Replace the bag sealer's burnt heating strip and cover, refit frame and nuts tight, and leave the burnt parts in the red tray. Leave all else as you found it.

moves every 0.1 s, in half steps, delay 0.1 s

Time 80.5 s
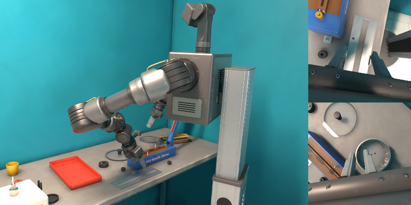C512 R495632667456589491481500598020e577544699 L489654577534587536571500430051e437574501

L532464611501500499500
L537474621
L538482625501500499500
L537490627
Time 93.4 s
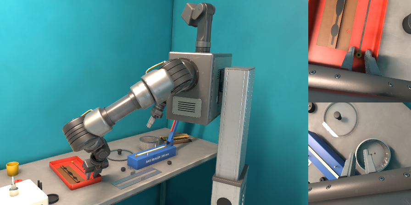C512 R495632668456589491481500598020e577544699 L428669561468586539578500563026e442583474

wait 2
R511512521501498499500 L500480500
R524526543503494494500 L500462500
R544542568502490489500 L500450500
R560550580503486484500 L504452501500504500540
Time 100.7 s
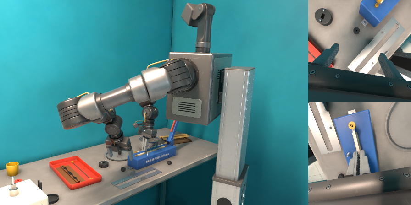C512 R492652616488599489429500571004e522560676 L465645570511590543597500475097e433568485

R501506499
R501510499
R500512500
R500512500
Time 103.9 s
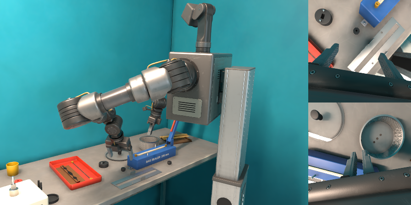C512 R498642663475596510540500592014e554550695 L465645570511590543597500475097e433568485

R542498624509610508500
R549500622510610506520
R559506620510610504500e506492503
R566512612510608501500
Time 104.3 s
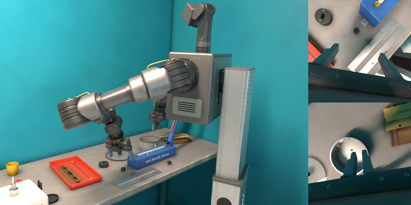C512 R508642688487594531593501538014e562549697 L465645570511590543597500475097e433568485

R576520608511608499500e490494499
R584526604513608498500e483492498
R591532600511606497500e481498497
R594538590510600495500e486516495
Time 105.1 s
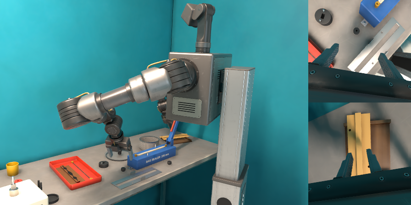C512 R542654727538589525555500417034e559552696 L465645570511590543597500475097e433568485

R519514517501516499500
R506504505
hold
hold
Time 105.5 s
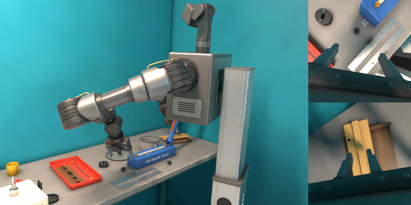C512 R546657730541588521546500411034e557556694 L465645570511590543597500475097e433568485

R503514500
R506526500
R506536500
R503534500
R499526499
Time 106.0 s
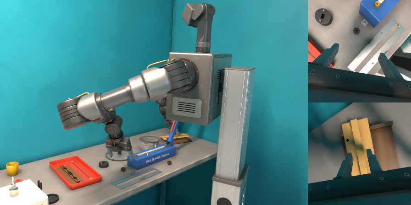C512 R547663730542588522546500411034e555561693 L465645570511590543597500475097e433568485

R499514499501500499480
hold
R500500500500500500500
hold
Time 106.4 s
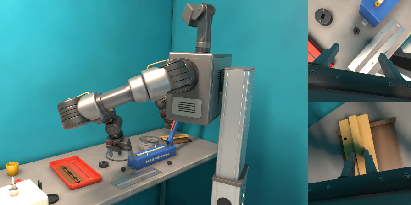C512 R547665730542588522546500411018e554562692 L465645570511590543597500475097e433568485

hold
R500500500500500500495
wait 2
R499486499
R496472496
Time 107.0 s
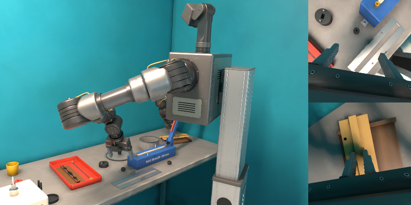C512 R547665730542588522546500411017e554562692 L465645570511590543597500475097e433568485

R486458485
R470452471500498500500
R449438452500494500500e482450508
R431426436500492500500e461432505
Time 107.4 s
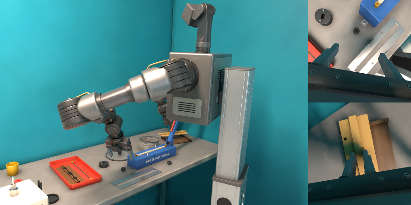C512 R542657726541588522547500412017e556557694 L465645570511590543597500475097e433568485

R425422425499492499500e448424499
R429430418499492499500e436432491
R431440406499492499500e432438483
R435452399500492500500e419444473
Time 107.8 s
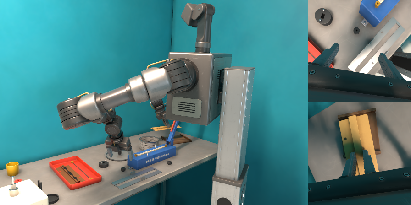C512 R528642711540588525552500415017e547543694 L465645570511590543597500475097e433568485

R438466389500490500500e416454465
R442474381499490499500e411460456
R446484377499490499500e412478451
R449492374499490499500e407482439
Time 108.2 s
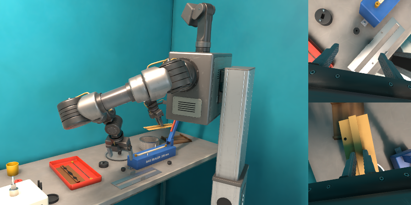C512 R514635685538588528559500419017e526532685 L465645570511590543597500475097e433568485

R456500375500490500500e410490433
R459500372500490500500e406486419
R466508370499490499500e414502416
R473510371499490499500e423512415
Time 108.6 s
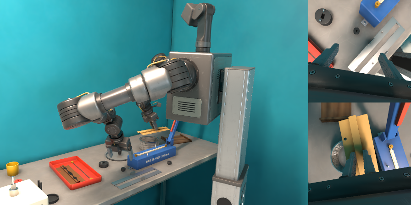C512 R506635663536588531564501423017e512530673 L465645570511590543597500475097e433568485

R489518375500490500500e437522417
R502524381499490501500e435518410
R518536390499492501500e447528412
R528544399499494499500
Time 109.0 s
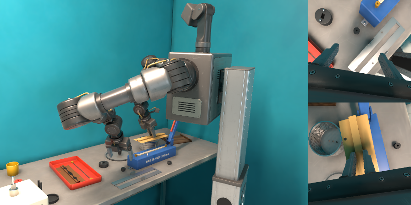C512 R505639638534588533569501428017e497534656 L465645570511590543597500475097e433568485

R527544428499496499500
R515538459
R505522486
hold
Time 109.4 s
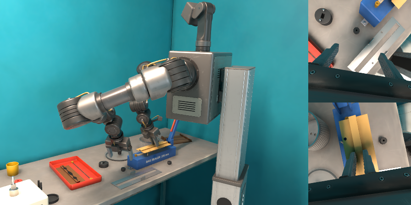C512 R509647625534588533571500429017e492542643 L465645570511590543597500475097e433567485

R500500500
hold
R500500500
R492502509500498500500
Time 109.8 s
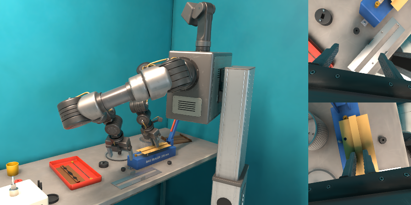C512 R509648624533588533571500429017e492544643 L465645570511590543597500475097e433567485

R479506524
R476504527
R485502516
hold
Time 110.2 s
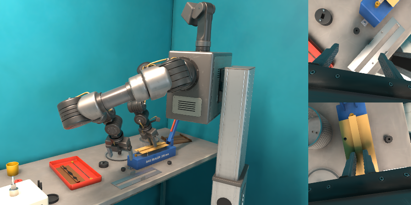C512 R505649628533588533571500430017e492543644 L465645570511590543597500475097e433567485

hold
hold
hold
hold
R500504500
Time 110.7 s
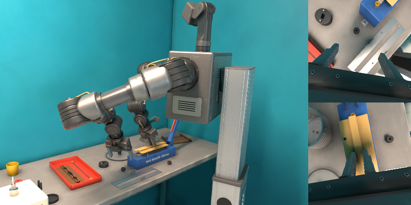C512 R505649628533588534571500430017e492543645 L465645570511590543597500475097e433567485

R500510500
R500512500
R501512499
R501512499
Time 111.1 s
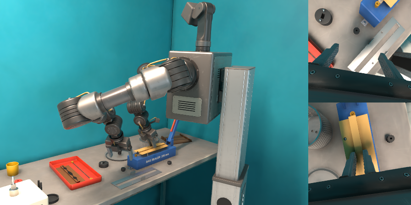C512 R505651628533588534571500430017e492545644 L465645570511590543597500475097e433567485

R500512500
R500512500
R500512500
R500510500
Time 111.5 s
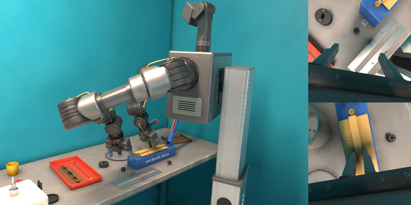C512 R505653628533588534571500430017e493547644 L465645570511590543597500475097e433567485

R500510500
hold
hold
hold
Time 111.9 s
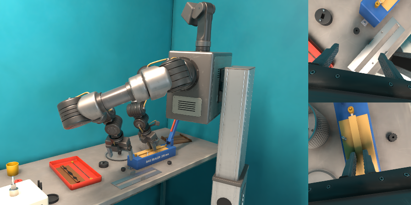C512 R505655628533588534571500430017e493548643 L465645570511590543597500475097e433567485

R500500500500500500511
hold
hold
hold
hold
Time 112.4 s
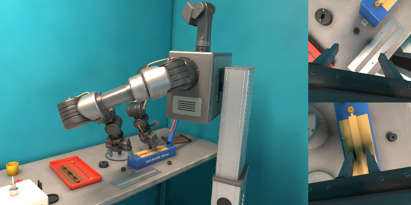C512 R505655628533588534571500430028e493548643 L465645570511590543597500475097e433567485

hold
R500474500 L529518504501516499500
R497448503500498500500 L557538508504534498500
R484436518500488500500 L587558511505554497500
R471438538500478500510e498434511 L598566513507566498500
R451438561501464499500 L583564509505558497500
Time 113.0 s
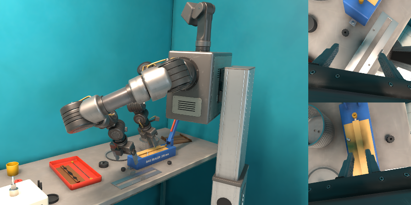C512 R503645630531588535575500434028e492538646 L478653571524588540586499450097e437575491

R434436577503450500500 L556550507504540498500
R424440585503442500500 L526528501501518499500
R421442588503438500500
R420442590503438500500
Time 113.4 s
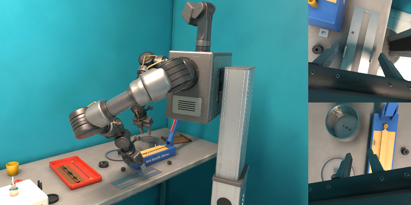C512 R492634644519588544591500459038e493527649 L488662573534587535572500430097e440579495

R419444591503438500500e535446548 L500498500500500500500
R424448585503446500500e541464556
R429452579503452500500e544478558
R445462561501464501500e537486546
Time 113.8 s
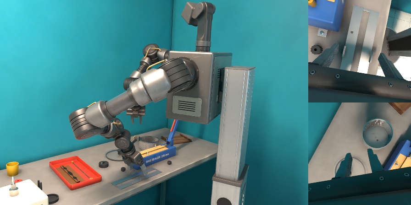C512 R476623662500587549600500500038e500516658 L488662572535587535571500430097e440580495

R461474543501478501500
R480486522501490501500
hold
L500500500
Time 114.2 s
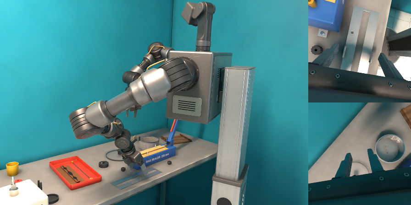C512 R467617672491587549599500517038e506514664 L488662573535587535571500430097e440579495

hold
hold
hold
hold
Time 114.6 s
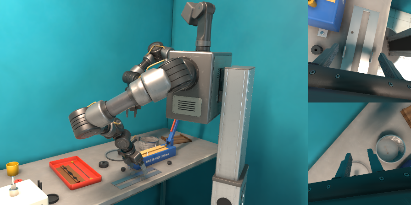C512 R467617672491586550598500517038e506514664 L488662573535587535571500430097e440579495

R500500497
R501500499
R501500499
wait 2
L500514500
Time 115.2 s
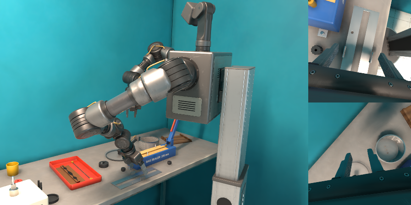C512 R467617671491586550598500517038e506514664 L488662573535587535571500430097e440579495

L499528499500502500500
L500536497
L501534499
L500524500
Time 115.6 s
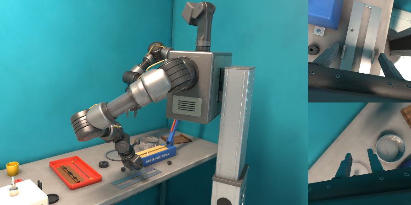C512 R467617671491586550598500517038e506514664 L488667572535587535571500429097e441582496

L500514500500500500460
L500506500500500500460
L501502499500500500460
L500500500500500500460
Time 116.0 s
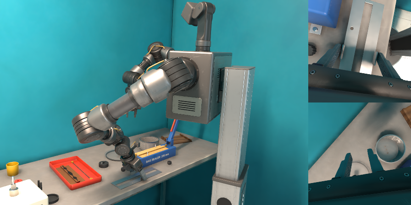C512 R467617671491586550598500517038e506514664 L488670573535587535571500429081e442584496

L500498500500500500490
L500498500500500500490
L500500500500500500490
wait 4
L500488500
L500472500
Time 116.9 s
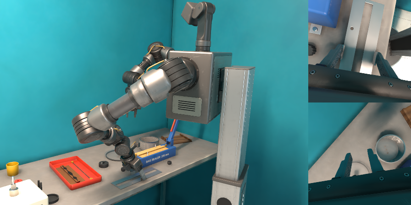C512 R467617671491586550598500517038e506514664 L488670572535587535571500429079e442584496

L502450504
L505436510
L510428528
L518434543
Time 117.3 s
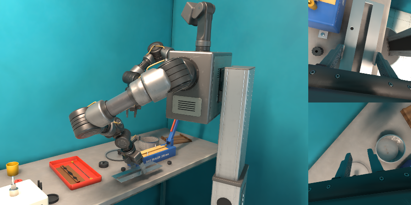C512 R467617671491586550598500517038e506514664 L489658575535587535571500429079e439578498

L525444559500500500500
L530452575
L536466589
L541476601
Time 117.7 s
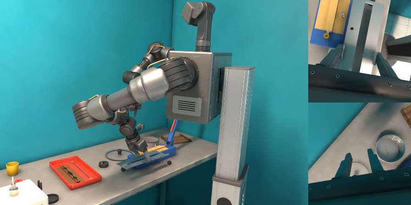C512 R467617671491586550598500517038e506514664 L493649587535587535571500429079e439574508

L546488608
L546492611
L543496608
L538500598501498501500
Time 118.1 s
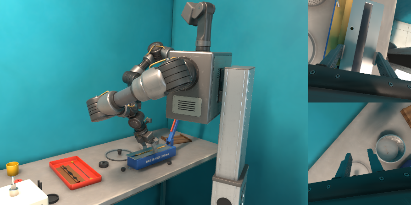C512 R467617671491586550598500517038e506514664 L503647609535587534571499429079e447573530

L530506572
L520510547
L508508521
hold
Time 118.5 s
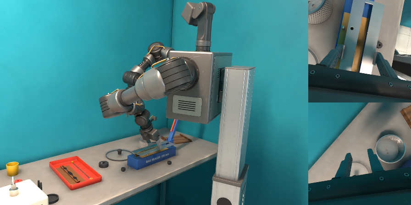C512 R467617672491586549598500517038e506514664 L508648623534587535571500430079e457572544

L499500499
hold
hold
L492502509
L484504518
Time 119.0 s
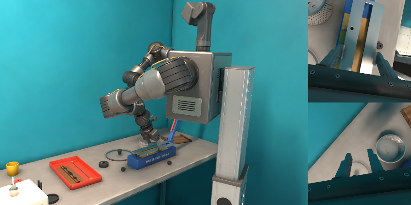C512 R467617671491586550598500517038e506514664 L508648623534587535571500430079e458573545

L480502522
L483502519
L487500512500500500500
hold
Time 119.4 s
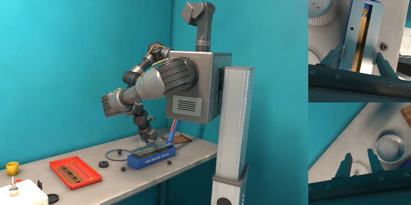C512 R467617671491586550598500517038e506514664 L505649627535587535571500430079e459572547

hold
hold
hold
L500502500
L500506500
